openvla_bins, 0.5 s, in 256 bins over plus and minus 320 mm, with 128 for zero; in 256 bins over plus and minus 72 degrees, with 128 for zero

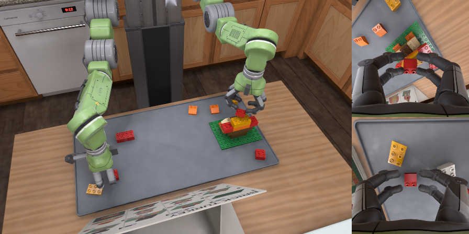R -221 182 854, -1 64 76, -28 -73 62, 34, tips 18 -25 131, 18 25 131, -18 25 131, -18 -25 131. L 230 -34 919, -1 64 77, 92 31 -25, 21, tips 18 19 131, 18 -18 130, -18 -20 132, -18 20 132. Base. Camera 806, 0 -65 -76

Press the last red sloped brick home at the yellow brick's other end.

128 128 128 128 128 128 69 128 128 128 128 128 128 128 128 128 128 128 128 148 132 128 128 174 183 43 128 128 128 128 128 128 128 128 128 128 128 128 128 128 128
